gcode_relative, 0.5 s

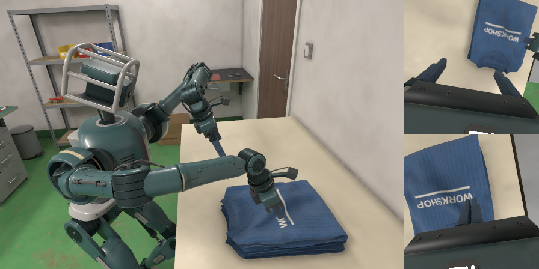R 648 -70 921, 40 17 -90, 39 -92 0, 4. L 426 69 1047, 36 17 -92, 39 -92 -1, 110. Base. Camera 654 -660 1467, -33 83 -44, 94 35 -6

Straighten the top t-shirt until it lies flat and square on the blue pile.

T1 G91 G1 X16.2 Y12.9 Z-29.3 A-0.3 B-0.4 C0.0 S0.0
